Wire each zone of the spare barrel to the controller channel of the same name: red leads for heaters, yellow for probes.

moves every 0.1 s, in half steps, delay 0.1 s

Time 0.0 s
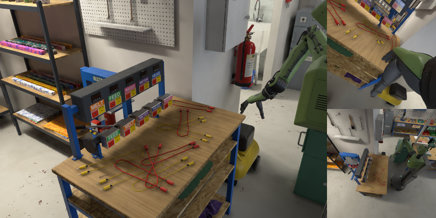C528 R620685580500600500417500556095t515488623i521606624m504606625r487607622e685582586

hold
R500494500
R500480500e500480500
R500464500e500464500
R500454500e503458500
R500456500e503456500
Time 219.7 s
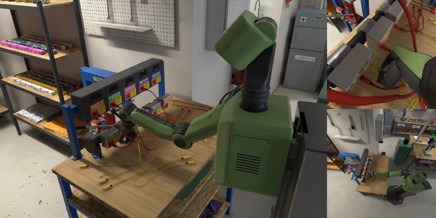C528 R446695530458588476543542580001t518535607i519555608m507546562r490543556e520655486

hold
R498502499498512503500
R496504499495522503500
R494504501496518502500
R495502503t500512493i503487491
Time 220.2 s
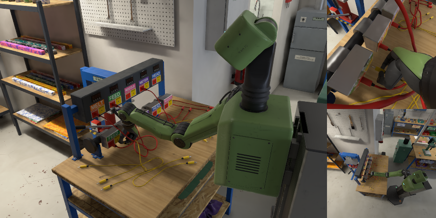C528 R445695530455587478550545574001t518535607i519555608m507546562r490543556e519655486

R496500505
R493500505
R492500507500500500500
R492500504
hold
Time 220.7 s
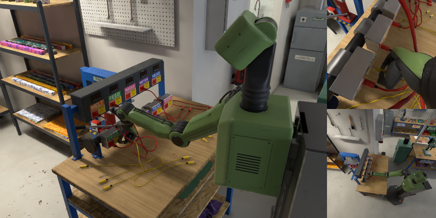C528 R444696531454586478551545573001t516535606i519555608m507546562r490543556e517653486

R496498502502500501500t502515493i503485490
Rt503517491i504483488
Rt503520489i504481486
Rt504522487i505479484
Rt504524485i505477482
Rt505524484i506477480
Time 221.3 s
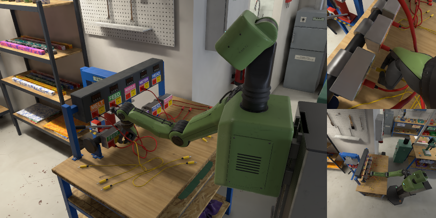C528 R444696531454586478551545573000t515535606i519555608m507546562r490543556e517653486

R501498498
R505498494t505524484
R509500492t504523486i505478482
R511500493t503519489i504481485r500501499
Rt503514492i504484489m500500499
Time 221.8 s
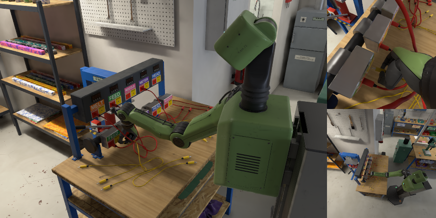C528 R445695530454586479551545573000t515535606i519555608m507546562r490543555e519654486

Rt502511494i502487491
hold
Rm500500501r500500501
hold
hold
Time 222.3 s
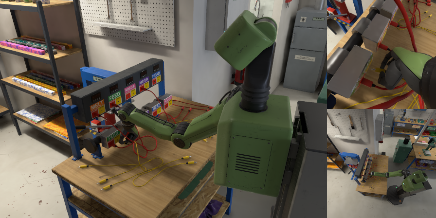C528 R446695530454586479551545573000t515535606i520555608m507546561r490544555e519655486

R501500498494516498500
R501500496490530497500
R498500496488534496500
R500500497489530494500
R501498498495520496500t504513494i501488493r500499500
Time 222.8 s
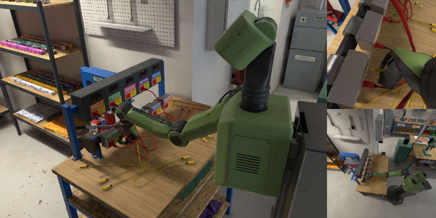C528 R445696530453586482565548559000t515535606i521555608m507546562r490544556e516652486

R503500500498508499500
hold
hold
hold
R500498500502492501500
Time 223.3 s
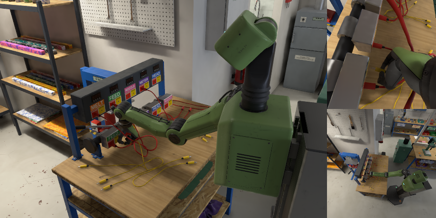C528 R446696530453587483569548554001t516535606i519555608m507546562r490543556e514650486

R499496502503486500500
R500494503503484500500
R499494502503484500500
hold
hold
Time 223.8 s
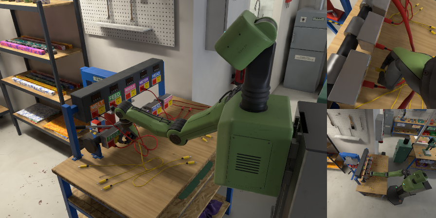C528 R446695530455587480563547562001t516535606i519555608m507546562r490543556e515651486

hold
hold
R498500503500498500500
R495500506
R492498507
R492500504
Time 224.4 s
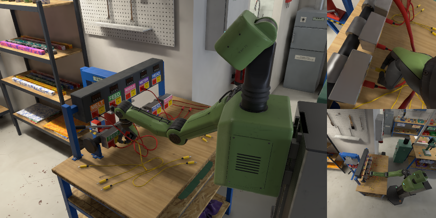C528 R445695530455587479562547563001t516535606i519555608m507546562r490543556e515650487

R492500504
R493500505
R495498503502500501500
hold
R500500500500500500500t503515492i503486491
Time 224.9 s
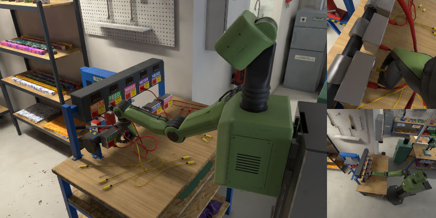C528 R443695532455587479561548563001t516535606i519555608m507546562r490543556e513648487

Rt504517490i504484489
Rt503516491i503485490
R497500500t503513493i503488492
R495500503
R491498505499500502500t503514493i503487492
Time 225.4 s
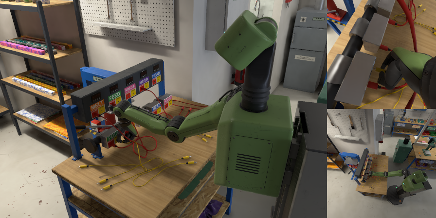C528 R443695532455587479561548563001t516535606i519555608m507546562r490543556e513648487

R487498507t504517491i504484490
Rt504519489i504482488
R493498502t505521487i505480486
Rt505523485i505478483
Rt506525483i506477481
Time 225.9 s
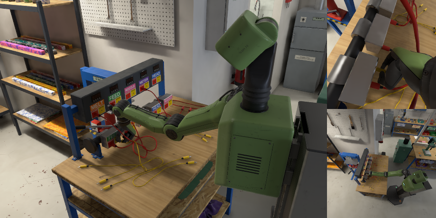C528 R442695532454586478561548563000t515535606i519555608m507546562r490543556e512646488

hold
R493500505
R489500507
R488500509
R487500510499500502500
R487500510
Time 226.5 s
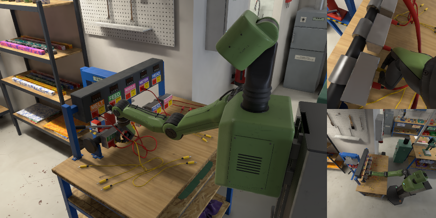C528 R441695533454586478561549563000t515536606i519555608m507546562r490543556e511644488

R488498509
hold
hold
R495500503t505519489i504481487
R500500500t502507497i502493496
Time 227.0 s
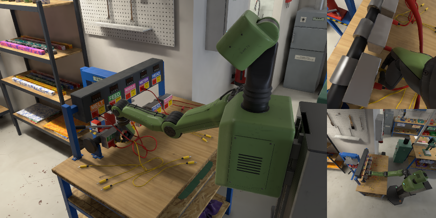C528 R441695533454586478561549562000t515536606i519556608m507546562r490543556e510643488

Rt500499500i500501500
R500498500500498500500t499498500i499502500
R510486500501498498500t500497500i499503500
R520474500501500496500t500495501i499503499
R512468497495504493500t501495501i499507499m500499505r500498504
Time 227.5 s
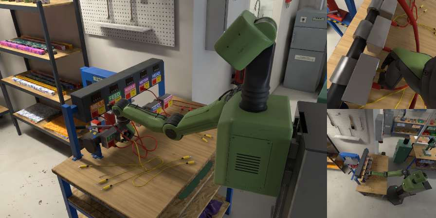C528 R441694533454586478561548563003t514534606i518559609m507546562r490543556e511645488

R502466491487510490500t502498500i499505499m500499506r500499505
R487460490486516492500m500498508r500499505
R481454495491522495500t502500500m500499507r500499506
R480452502498526503500t501500500r500499505
R480452510503526510500t501500500m500500503r500499504
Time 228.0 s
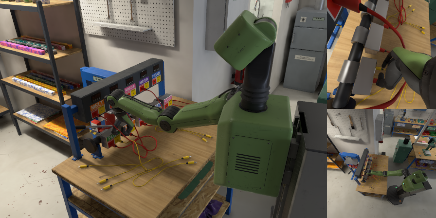C528 R440682532456587477571549550009t517530607i518564608m507543572r490541563e506637489

R479456514506524512500
R478458518508522516500
R478456521511518519500
R481454521512514520500
R488454516514504518500
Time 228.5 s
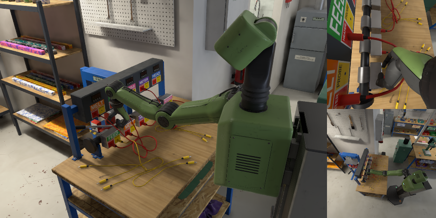C528 R434670537441581493573556539009t517530607i518565608m507543574r490540566e504633490

R497454508516494515500
R504456498515484510500
R512462491516478505500
R520466488516474502500
R530470488517474498500
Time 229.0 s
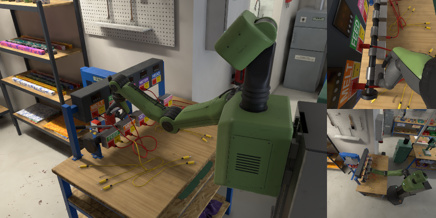C528 R435659538434575497562557554009t517530607i518565608m507543574r490540566e508638491

R546468500519474495500
R563468514525476494500
R567470522528480494500
R561474520526484495500
R536484513515490497500
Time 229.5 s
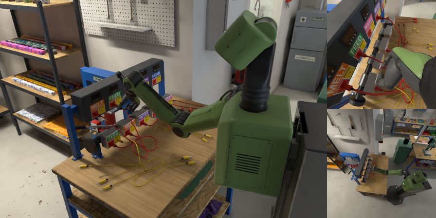C528 R449651540437578499550541577009t517530607i518565608m507543574r490540566e519647495

hold
hold
R498500499500500500500
hold
hold
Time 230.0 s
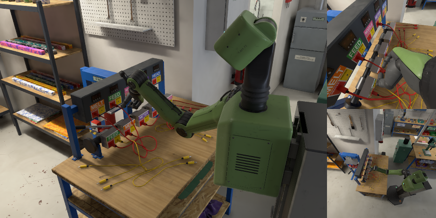C528 R452650541438579501548536580009t517530607i518565608m507543574r490540566e523649497

R500500500
hold
B500500502
B500500511
B500500524
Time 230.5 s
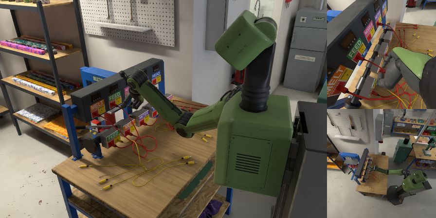C528 R452650541438579501548536580009t517530607i518565608m507543574r490540566e523649497

R497500498 B500500537
B500500548
B500500557
R500500497 B500500565
B500500572
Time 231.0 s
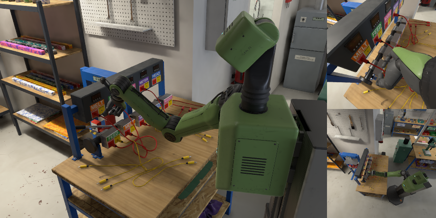C528 R433650523438578492536537586009t517530607i518565608m507543574r490540566e510649489

B500500576
B500500579
B500500580
B500500579
B500500575
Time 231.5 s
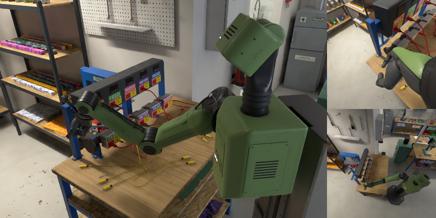C528 R404650480443578475511537592009t517530607i518565608m507543574r490540566e487649469

B500500569
B500500561
B500500552
B500500543
B500500531
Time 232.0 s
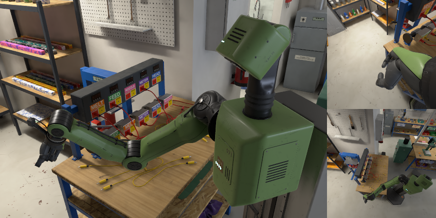C528 R388650435451578462487537592009t517530607i518565608m507543574r490540566e472649447

R500500500 B500500518
R500500503
hold
hold
R500498500
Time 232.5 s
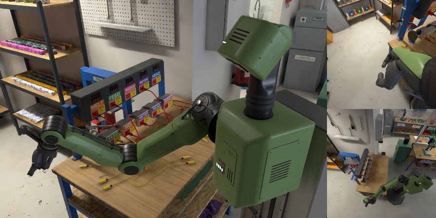C528 R387650427453579460482536591009t517530607i518565608m507543574r490540566e469649441

hold
hold
hold
R499522530506502499500t500499500
R498548562513504500500
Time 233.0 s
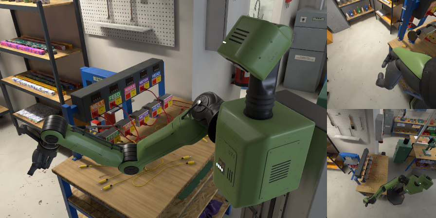C528 R387650428453579460483536592009t517530607i518565608m507543574r490540566e469649441

R500564584517506501500
R503566594517508501500
R504568599519508502500
R505566601519508502500
R507564602519508502500
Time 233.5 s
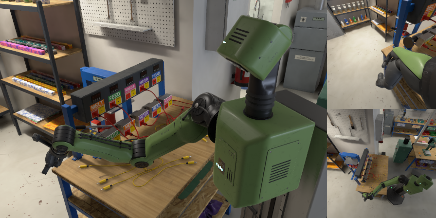C528 R386667451450583476488521597010t517529607i518565608m507543574r490540566e477653455

R508562603516506502500
R510562604516506502500
R510560604516504502500
R510560604516504502500
R514564602513502503500
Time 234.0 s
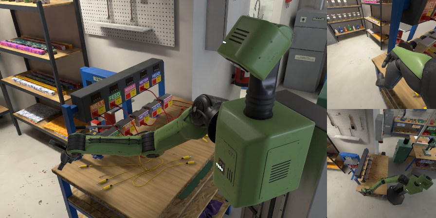C528 R388682476448585490493508599010t517529607i518565608m507543574r490540566e487654470

R516570596510502503500
R518572590
R519568573504500501500
R518560555
R512534530
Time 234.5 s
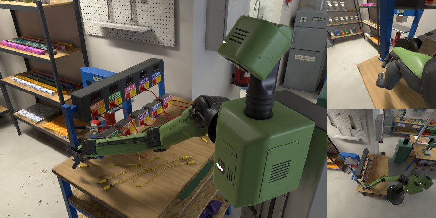C528 R391701501447585497494500600010t517529607i518565608m507543574r490540566e493653478

R505510509
hold
hold
hold
R508508503
R515516507499502502500
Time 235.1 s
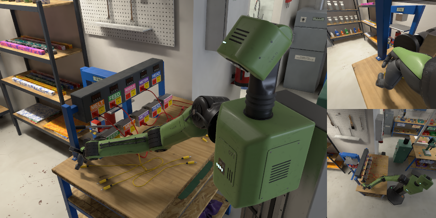C528 R393705504447585497493499600010t517529607i518565608m507543574r490540566e494654478

R521524509
R524526508
R521524506
R516518502500498500500
R512512504m500500501
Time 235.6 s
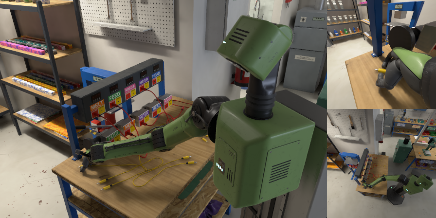C528 R398711506446584497494500600010t517529607i518565608m507543574r490540566e498655480

hold
R506506505m499500501
R506506505
hold
Rm500501501r500500501
hold
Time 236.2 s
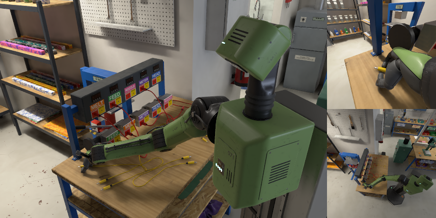C528 R398711506447585497493499600010t517529607i518565608m506543574r490540566e499655481

hold
hold
R503504502
R498504499497500500500
R497504498
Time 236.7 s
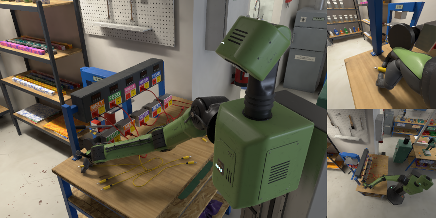C528 R398712506447585497493499600010t517529607i518565608m506543574r490540566e499655481

R498504499
hold
hold
R498504499t500505500i500495500
Rm500500499
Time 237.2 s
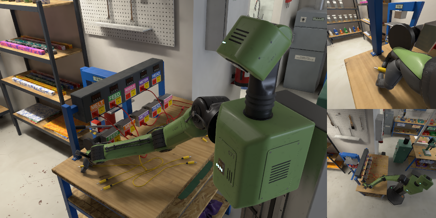C528 R398711506447585497493499600010t517529607i518565608m506544575r490540566e498655480

Ri501495500
Rt500502500i501495500
Ri501495500m500500501
R500506500t500502500i500495500m500500501
Rt500499500i500499500
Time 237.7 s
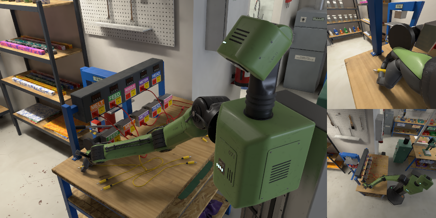C528 R398711506447585497493500600001t517534607i519557608m506544574r490540566e498655480

Rt501505497i501494497m500500498r500500498
Rt501512494i502488493m500500497r500500497
Rt502516491i503485490m500500497r500500497
R495500493499498502500i503485490m500500497r500500497
R488492483m500500497r500500497
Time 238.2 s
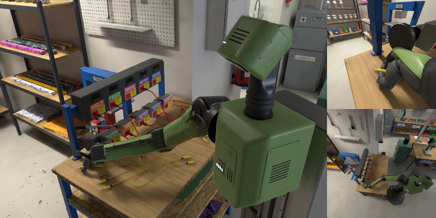C528 R398712506447585497493500600000t518535606i519556608m506544571r490540563e498655480

R481482472498496499500t501514493i503486492m500500497r500500497
R481470470500498500500t500509495i501490494m500500497r500500497
R484466472t500507497i501492496m500500497r500501497
R487468477t500507496m500500497
R491478485m500500497r500501498
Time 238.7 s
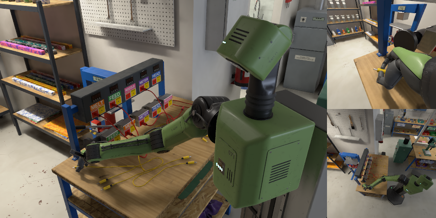C528 R395707500447585495491500600000t518535607i518556608m506544567r490540559e496655478

R496490492m500500497r500501498
hold
hold
Rm500501499r500501499
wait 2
R500502500
hold
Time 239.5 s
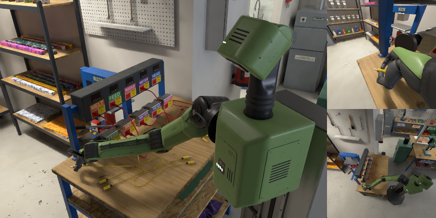C528 R393704498447585495491500600000t518534607i518556608m506545563r490543556e495655478

R500500500500500500500
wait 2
R512514494501498498500
R523528493501494498500
R525536494501492498500
R515532497501492498500
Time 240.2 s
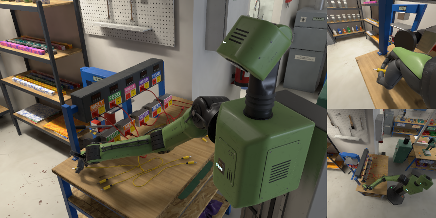C528 R395706497448585495490500600000t518534607i518556608m506545563r490543556e497656478

R507522498500494497500
R501510498
hold
hold
Rt500506498i501494497
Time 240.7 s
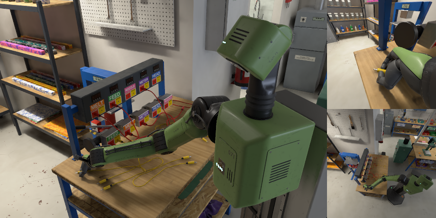C528 R398712497449586492485500599001t518534606i518556608m506545563r490543556e499657479

Rt500502499i500498499
Rt500499500i500501500
Rt500498500i500502500
Rt500496500i500504500
Rt500495500i499504500
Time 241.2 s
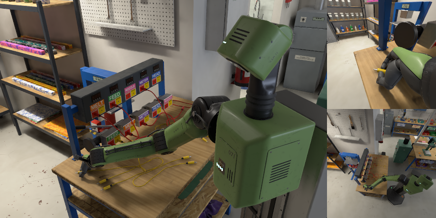C528 R398712497450586492485500599003t518533607i518558608m506545563r490543556e499657479

Rt500495501i499508500m500499505r500498504
Rt499498500i499505499m500499506r500497506
Rm500500506r500498508
Rm500500506
Rm500500505r500500504
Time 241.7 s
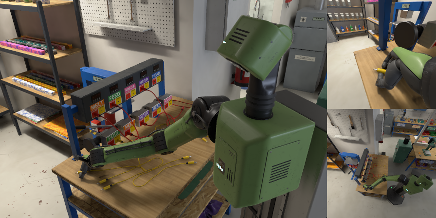C528 R398712497450586492485500599011t517528607i518565608m506544569r490540563e499657479

Rm500500504
hold
Rr500500501
Rm500500501
hold
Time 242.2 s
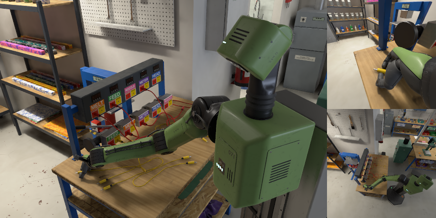C528 R398712497450586492485500599011t517528607i517565608m506544574r490540566e499657479

hold
hold
R503490500500500503500
R507484501501500506500
R510488500501498506500
